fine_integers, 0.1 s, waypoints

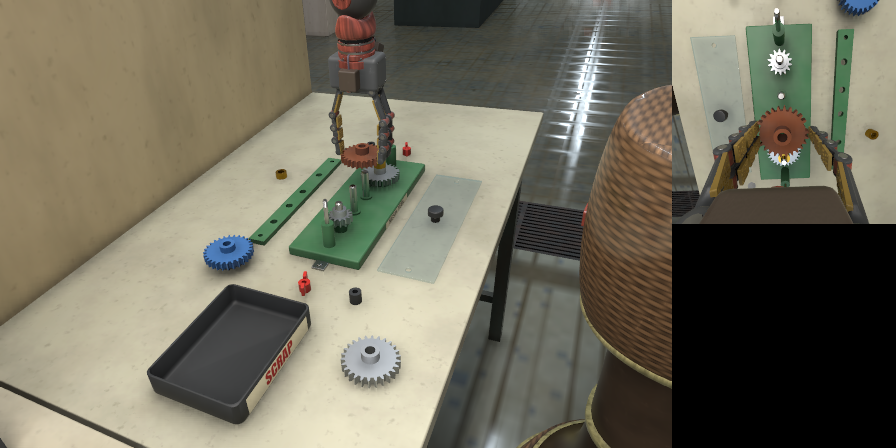R 609 49 132, 1 0 -100, 98 18 1, 78. Base. Camera 83 808 571, 52 -65 -55, -81 -58 -8
60907,4879,13202,20042,24140,66,7794,0,0,0

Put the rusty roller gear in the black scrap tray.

59627,13522,14966,21985,22342,76,7009,-31,11,-1
